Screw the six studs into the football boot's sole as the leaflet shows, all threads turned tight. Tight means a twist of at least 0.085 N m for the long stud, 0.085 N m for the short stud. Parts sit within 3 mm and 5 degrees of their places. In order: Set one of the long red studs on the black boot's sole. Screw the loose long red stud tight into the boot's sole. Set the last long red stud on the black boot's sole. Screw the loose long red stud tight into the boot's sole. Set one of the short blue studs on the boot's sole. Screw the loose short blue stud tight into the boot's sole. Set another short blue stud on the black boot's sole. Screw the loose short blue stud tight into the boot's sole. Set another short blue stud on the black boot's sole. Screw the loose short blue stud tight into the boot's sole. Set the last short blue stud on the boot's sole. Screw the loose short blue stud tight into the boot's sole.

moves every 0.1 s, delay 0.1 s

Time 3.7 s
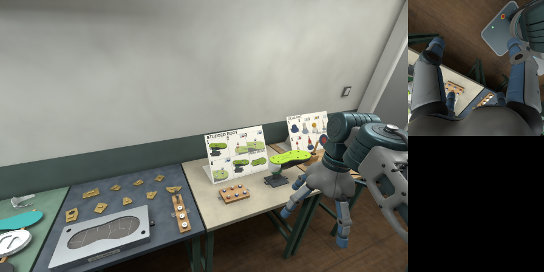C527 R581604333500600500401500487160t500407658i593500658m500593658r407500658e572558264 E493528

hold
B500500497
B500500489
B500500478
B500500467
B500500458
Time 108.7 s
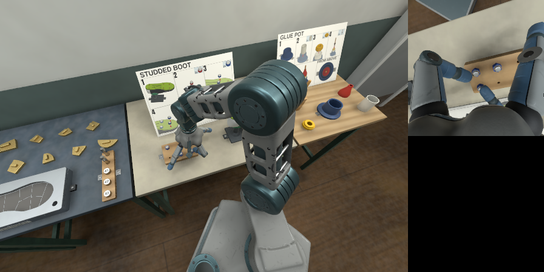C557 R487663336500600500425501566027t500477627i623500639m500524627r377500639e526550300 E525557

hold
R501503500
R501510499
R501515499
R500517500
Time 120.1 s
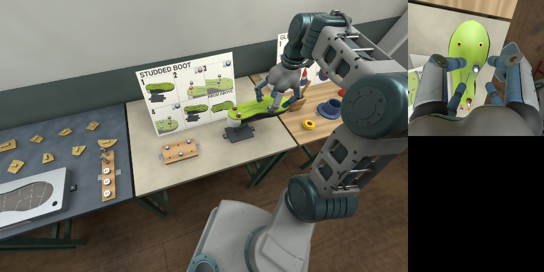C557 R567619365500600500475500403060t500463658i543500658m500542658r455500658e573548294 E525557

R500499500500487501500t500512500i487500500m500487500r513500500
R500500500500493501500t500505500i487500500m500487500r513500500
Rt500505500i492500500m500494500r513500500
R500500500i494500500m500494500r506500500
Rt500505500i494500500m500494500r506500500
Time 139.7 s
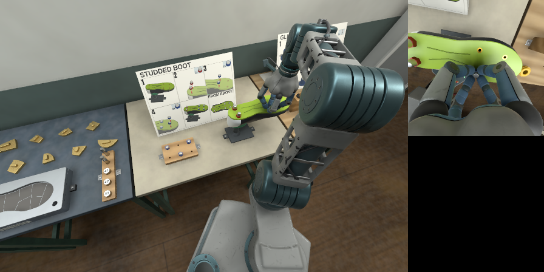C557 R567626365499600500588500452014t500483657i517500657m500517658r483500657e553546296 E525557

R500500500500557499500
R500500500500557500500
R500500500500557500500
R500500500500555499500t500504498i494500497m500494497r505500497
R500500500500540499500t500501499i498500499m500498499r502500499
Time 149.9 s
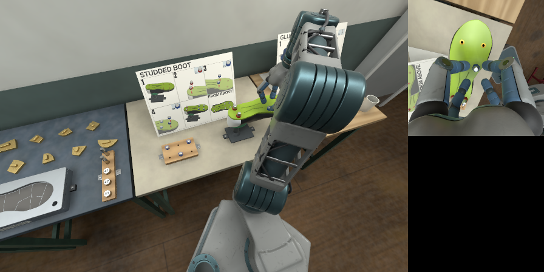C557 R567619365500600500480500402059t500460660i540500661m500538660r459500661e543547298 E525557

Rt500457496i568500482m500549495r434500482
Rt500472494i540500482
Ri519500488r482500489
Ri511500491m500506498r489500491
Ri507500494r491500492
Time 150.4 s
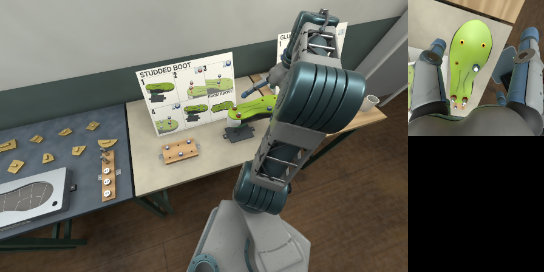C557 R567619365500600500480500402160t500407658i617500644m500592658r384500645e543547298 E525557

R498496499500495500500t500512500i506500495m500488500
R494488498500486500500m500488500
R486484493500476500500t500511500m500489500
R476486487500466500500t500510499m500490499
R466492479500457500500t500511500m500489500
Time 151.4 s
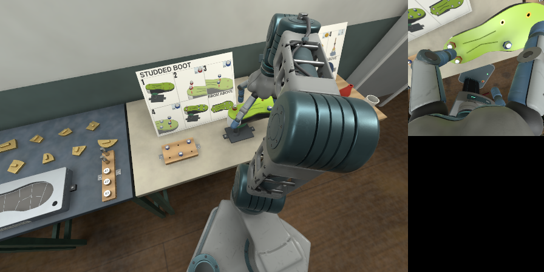C557 R543615348500600501583500444109t500437658i624500638m500565658r376500638e534545275 E525557

R457515472499446500500t500512500m500489500
R455517477499445500500t500512500m500488500
R454519482499445500500t500512491m500488500
R453520487500445501500t500512481m500488492
R452522493500445501500t500512474m500487482
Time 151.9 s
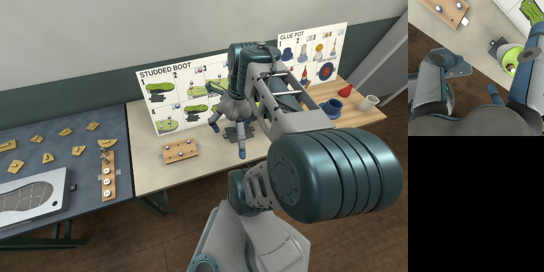C557 R519624336501600500592499539074t500456654i624500638m500549658r376500638e535546267 E525557

R452523497499446501500t500512478m500488475
R452525499499446501500t500511487m500488476
R453527501500445501500t500511495m500489484
R455529501500445501500t500506499m500490492
R456531501500446501500t500501499m500501500
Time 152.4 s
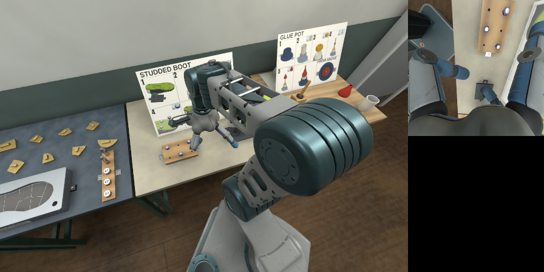C557 R494637334501600500517500599037t500474628i624500638m500531629r376500638e529545280 E525557

R460534499500447501500t500503498i498500502m500498497r501500501
R465537497501448501500t500502500i500500499m500496499r499500500
R474537496501455501500t500502499i499500501m500495497r500500501
R482533497500467502500t500501499i497500503m500495497r503500503
R490526498500480502500t500499500i501500499m500498500r501500500
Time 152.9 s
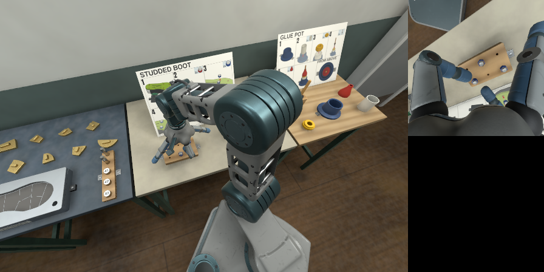C557 R477655333501600500434501575029t500477627i623500639m500525627r376500638e517548293 E525557

R496519499t500501500i500500499m500499500r501500501
R500512499t500502500i498500502m500498500r506500505
R501505500t500502499i493500506m500498499
R501501501500500500500t500499501i502500499m500500501r498500498
hold
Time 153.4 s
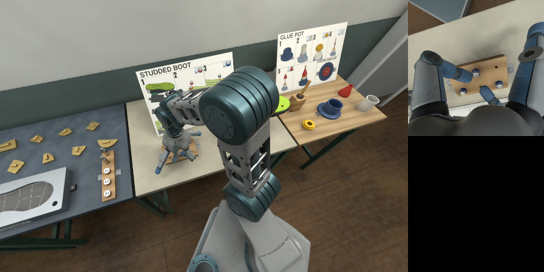C557 R475663332500600500425500566025t500478626i619500643m500523626r382500643e514549295 E525557

hold
R500506500
R500513501
R500517501
R500517500
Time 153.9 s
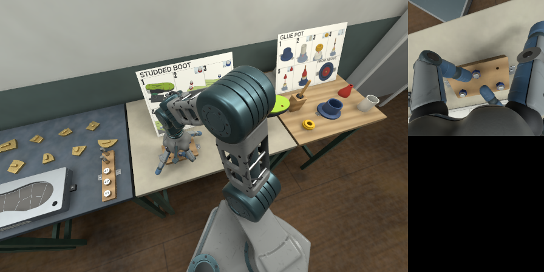C557 R475666333500600500425500566028t500477627i624500638m500523627r376500638e512551298 E525557

R500513499
R500509500
R500506500
R500504500
hold
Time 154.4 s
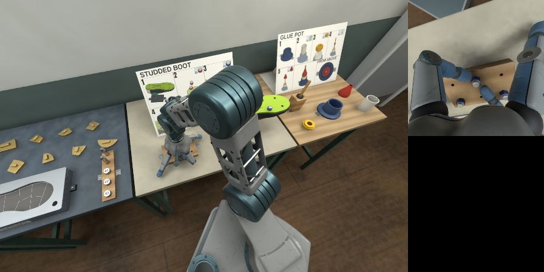C557 R475672333500600500425500566027t500477627i624500638m500523627r376500638e509552300 E525557

R500502500
Rt500504501m500496501
hold
Rt500504501m500496501
Rt500504501m500496501
Rt500504501m500496501
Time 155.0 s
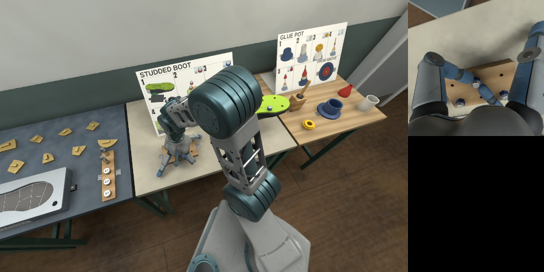C557 R475672333500600500425500566018t500482627i624500638m500519627r376500638e509552300 E525557

Rt500504501m500501501
Rt500499500m500500499r501500501
Rt500500498i497500503m500498497r505500504
Ri493500506m500496497r507500506
Ri493500506m500497499
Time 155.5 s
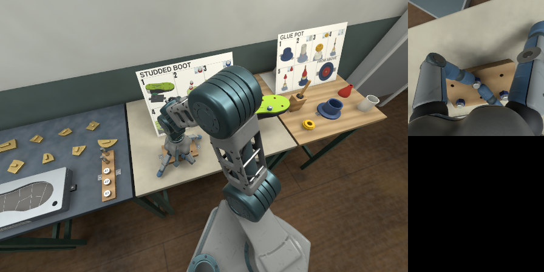C557 R475672333500600500425500566015t500483626i622500640m500517625r380500641e509553300 E525557

Rt500501500i493500506r507500505
Rt500501501i493500505m500499501r507500505
Ri493500505m500499500r507500505
Rt500501500r507500505
R500500500i493500505m500498498r507500505
R500498500t500502499i493500505m500497498r507500505
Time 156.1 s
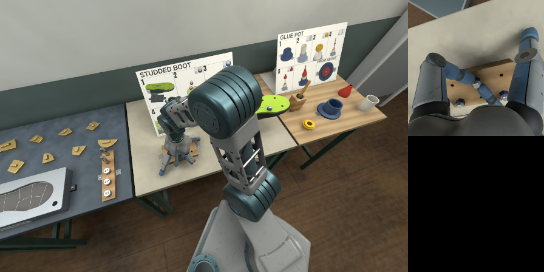C557 R475672333500600500425500566015t500484627i614500647m500517626r387500646e509552300 E525557

R500495500i493500505r507500505
R501491500i494500504r507500504
R501484500m500498499r507500504
R502473500t500501500i501500499m500499500r504500502
R503462502500498500500i503500498r499500500
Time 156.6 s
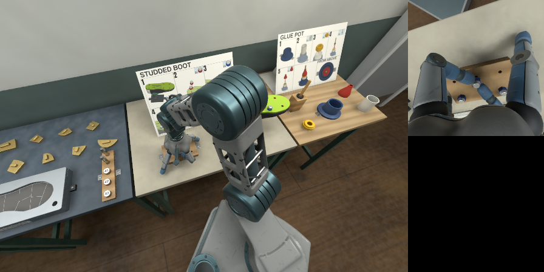C557 R475666333500600500425500566014t500484627i606500652m500517627r396500652e513550296 E525557

R506452503500494500500i504500497r496500498
R510446505500490500500t500501499i502500498r495500497
R514445507500487500500i501500499m500498498r498500498
R520448510500486499500i497500501m500497497r501500500
R525451513499486499500t500502498i495500503r503500502
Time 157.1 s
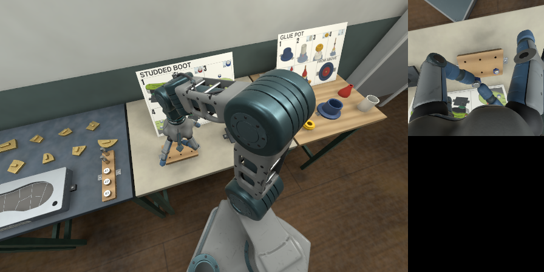C557 R480641335499600501416499554015t500484627i609500649m500517627r392500650e528546287 E525557

R530454516499486499500i493500504r505500503
R535458519499486499500i494500504m500497498r506500504
R539464520500486499500i493500504r506500503
R543471522500487500500r505500502
R546477524500487500500
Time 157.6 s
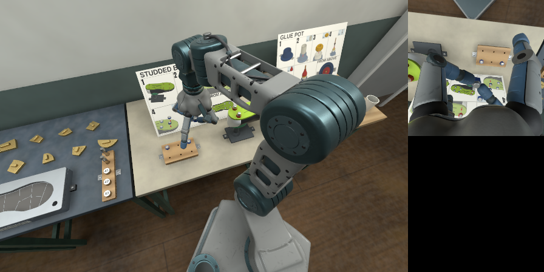C557 R497619344500600500405500532014t500484626i601500654m500517626r399500654e540545285 E525557

R549482526500487499500
R550488526500486499500
R550493526500486499500i498500501r501500501
R551498526500487500500
R551503526500487500500
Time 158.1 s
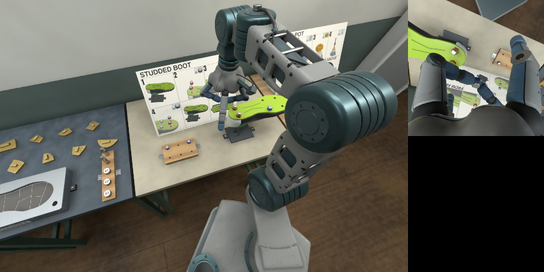C557 R525612359500600500400500505014t500484626i598500656m500517627r402500656e549545291 E525557

R551507526500487500500
R550510526501487499500
R549514525501487499500
R548518524501487500500
R542520522500489500500
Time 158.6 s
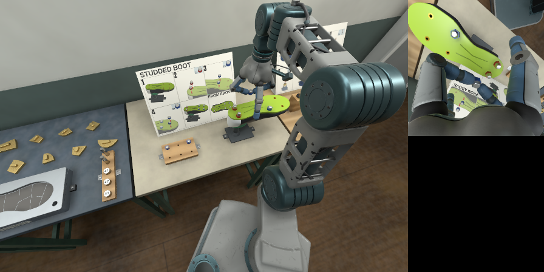C557 R549617371500600499401500483014t500484626i597500656m500517627r402500656e558548301 E525557

R534521518501493500500
R523519512501496499500
R513516506
R505511503
Rt500501499i501500499
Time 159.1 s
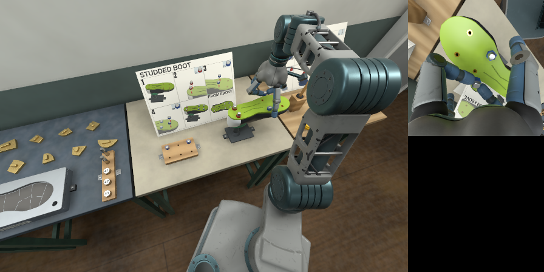C557 R562626378500600499404500473014t500484626i597500656m500517627r403500656e563550307 E525557

Rt500501500i504500498m500498499r496500498
Ri508500496m500499499r492500496
Ri510500495r490500494
R500501500i509500495r491500495
R500505500
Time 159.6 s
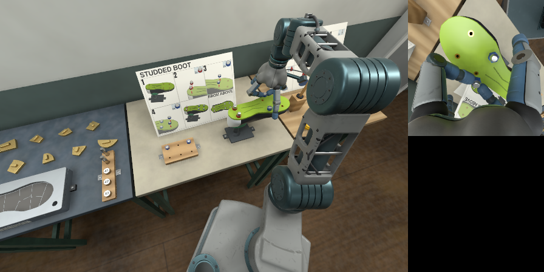C557 R562627378500600500404500474015t500484627i605500652m500518627r395500652e563550307 E525557

R500510500i504500497m500498499r496500497
R500511500
R500509500
R500506500
R500504500
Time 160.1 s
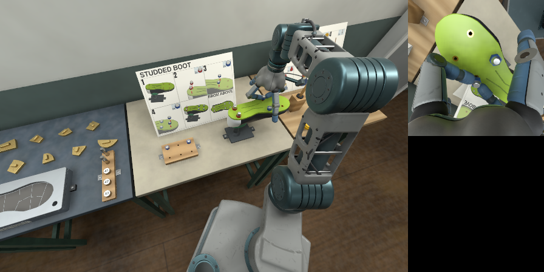C557 R562631378500600500404500474015t500484627i610500649m500518627r390500648e563551308 E525557

R500503500
R500503499500503500500t500501499i501500499r499500500
R500503500500516500500
R500502500500527500500i501500500
R500501500500521500500i499500501r501500501
